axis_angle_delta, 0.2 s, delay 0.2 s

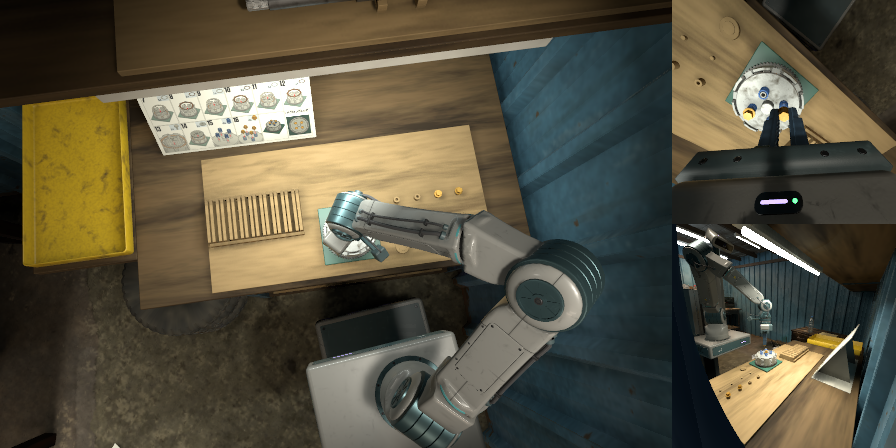R 436 60 143, 0 0 -100, -62 79 0, 12. Base. Camera 284 122 1128, 18 -5 -98, -23 -97 0

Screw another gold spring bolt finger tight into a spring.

position: 0.2 0.0 -0.2; rotation: 0.01 -0.87 -0.49 0.3; gripper: 0.9
base: 0.0 0.0 0.0
